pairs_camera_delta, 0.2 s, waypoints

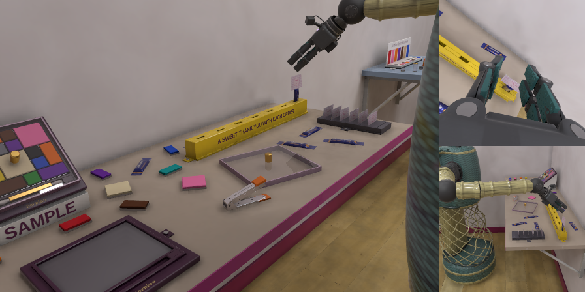R 265 -288 1264, -58 53 62, 40 -48 78, 41. Base. Camera 388, -5 -93 -35

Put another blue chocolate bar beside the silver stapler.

position x=-29 y=+4 z=+5 rotation rx=+0.1 ry=-7.7 rz=-12.2 | base forward=+0 left=+0 turn_left=+0.0
